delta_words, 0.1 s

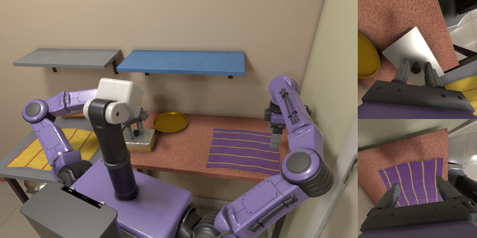R 325 627 720, 0 100 0, -23 0 -97, 94. L -229 670 827, 0 100 0, -80 0 -61, 40. Base. Camera 1536, -4 59 81, 100 6 0

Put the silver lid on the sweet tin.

R right 0 L right 0 tipaway 0 open 1 B500500500
